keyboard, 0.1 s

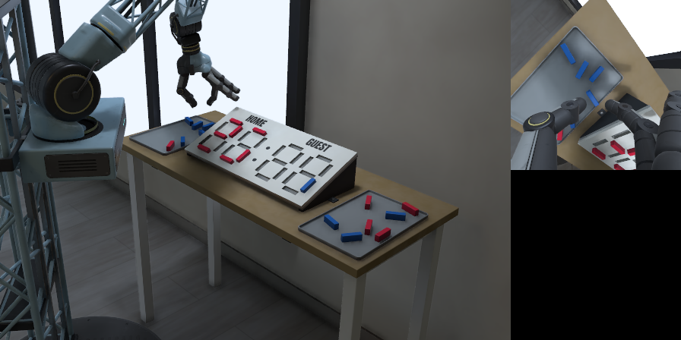R -178 693 2016, 15 98 10, 99 -14 -6, 32, tips 0 -29 176, 30 122 160, 0 27 178, -30 122 159. Base. Camera 822, 0 43 90, 100 -1 0

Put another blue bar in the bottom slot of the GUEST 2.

> a7 f4 w13 k1 q4
